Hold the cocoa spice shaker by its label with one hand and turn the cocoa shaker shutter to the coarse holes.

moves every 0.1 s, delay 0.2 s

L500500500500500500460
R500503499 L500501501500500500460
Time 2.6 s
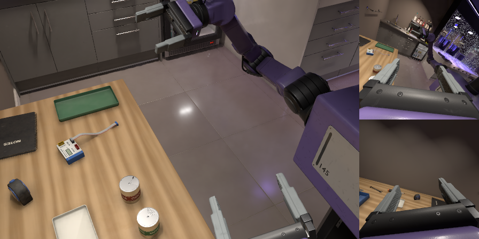C543 R480595422414507449451460577094e570654484 L525604316485507599593467516094e615600240

R500508498500499498500 L498503503499500500460
R499519495500498496500 L496508507498501501460
R498532492501497494500 L493513511497502502461
R497546489501497491500 L490519517495502503500
R496558486501496489500 L486525523493503503500
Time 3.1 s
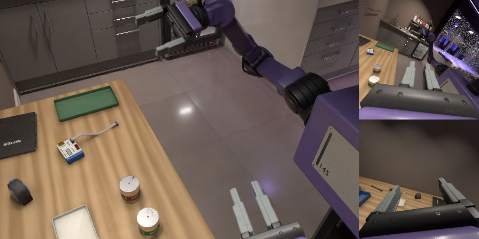C543 R480599421415510448448461576094e571656484 L525606317486508599593467516013e613600240

R496565484501495488500 L483531528492503504500
R496570483501494487500 L481534531491504504500
R496571482501494486500 L480537532491504504500
R496572482502494486500 L479538533490504504500
R496571482502494486500 L479538533490504504500
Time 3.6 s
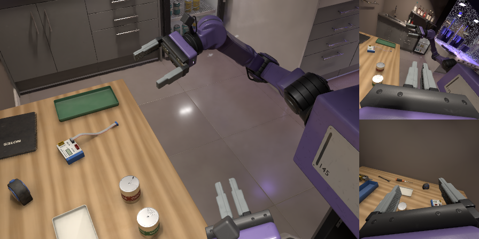C543 R478624415421523443438469572094e577662483 L518618328490518598595474514013e602598246

R497571483502494486500 L480538533490504505500
R497571483501494486500 L480537533490504505500
R497571483501494487500 L480538533490504505500
R497571483501495487500 L479538533491504505500
R497570483502495487500 L479538532491503505500
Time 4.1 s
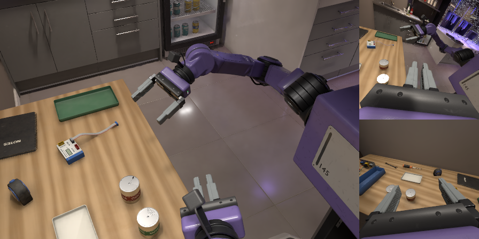C543 R476652408432538437428481566094e579663483 L510633341495531595598482511013e588598256

R497570482502495486500 L480537531491503505500
R496570482502494486500 L481535530491503504500
R496565483501495487500 L483532527491503504500
R495559485501495489500 L485527523493503503500
R495546488501496491500 L489521517494502503500
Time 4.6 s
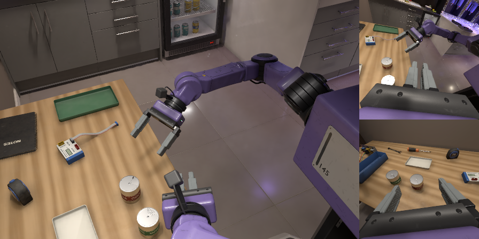C543 R474682400446551433420494560094e574660484 L502648354498543590599489507013e576601268

R496533491501497493500 L493514511
R497519494 L496508506
L498504503
hold
hold
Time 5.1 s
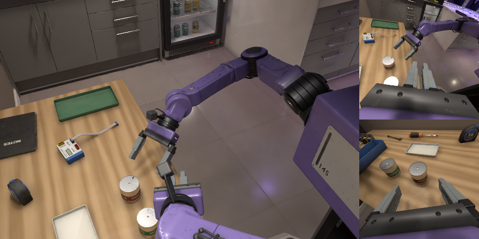C543 R473693397453556432418500557094e567654483 L499653358498547588599492506013e572603274

hold
R500500499
R499502497
R496505493
R492509485
R487513480e457438490
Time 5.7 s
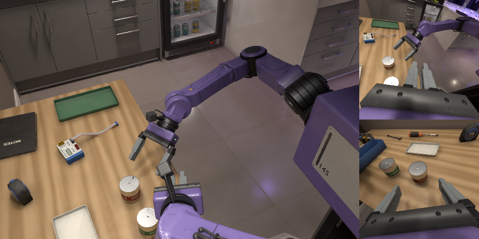C543 R473694396453556432418500557094e566653483 L499653358498547588599492507013e572603274

R482518478e445427479
R479522477
R479523476
R483521475
R487516480
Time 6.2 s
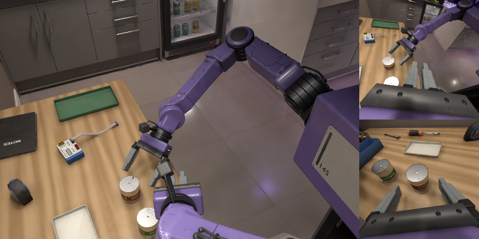C543 R466700388453556432418500557094e548632476 L499653358498547589599492507013e572603274

R491511485
R495507490
hold
hold
R500500500500500500460
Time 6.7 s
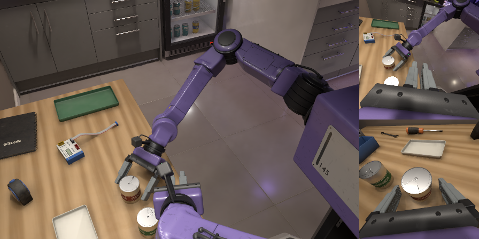C543 R462705382453556432418500557094e540632471 L499653358498547588599492507013e572603274

R500500500500500500460
R500500500500500500460
R500500500500500500460
R500500500500500500490
R500500500500500500490
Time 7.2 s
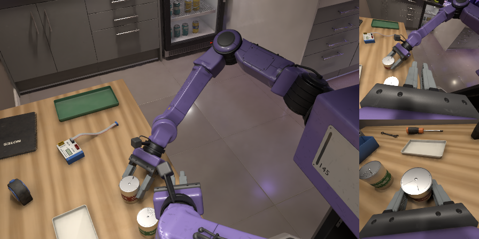C543 R462705382453556432418500557058e540633471 L499653358498547589599492507013e572603274

R500500500500500500490
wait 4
R500494500 L499503502499501501500
R502487500500499500500 L498507505498501501500
R510475498500495500500 L495515510496502502500
R522469496500489500500 L492522516495502502500
R541472493500484500500 L489531522493503503500
R558482492500480500500 L487538526491504504500
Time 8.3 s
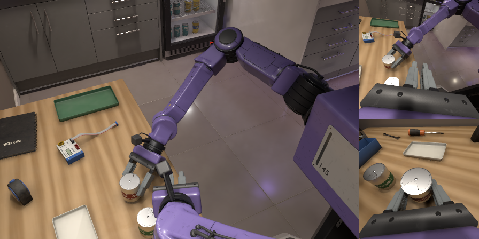C543 R465700382455556430416500554058e543631472 L498657360499549587600493505013e570604277

R566491491500479500500 L488540526491504505500
R564497491500480500500 L490536523492503505500
R551498492499484500500 L494528516494502504500
R536499494499489500500 L496520509495501502500
R521499496 L498511504
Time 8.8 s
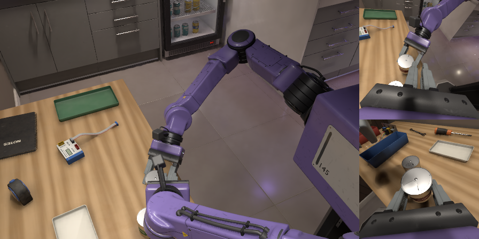C543 R487695379474556421405500531058e555639481 L493671370501558581600499500013e563611289

R510500498500497500500
hold
hold
hold
L501502504
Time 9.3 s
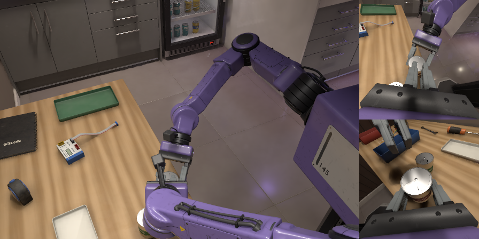C543 R492695378478556420403500526058e558641482 L493674371500560580600500500013e563612291

L501504510
L501509522
L500512532
L500515536
L500516534
L501515526
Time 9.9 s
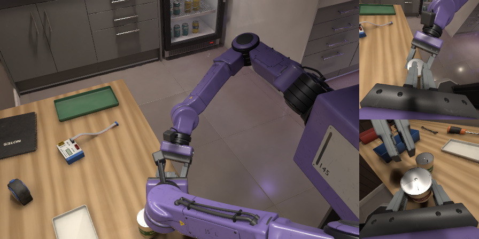C543 R492695378478556420403500526058e558641482 L493676377501560580600499500013e561614296

L500511517
L497507510
L494503504500498501500
L490501501500492501500
L488500499500486500500
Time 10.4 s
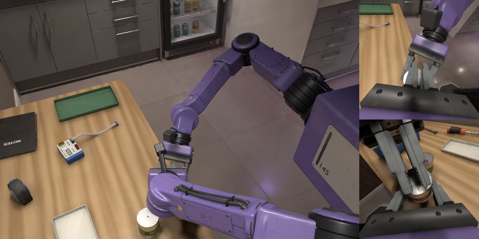C543 R492695378478556420403500526058e558641482 L493681386500560580600499500013e560619302

L487500497500480500500
R501499500 L487499495500478500500
L488500493500476500500
L488500491500476500500
L490500489500476500500
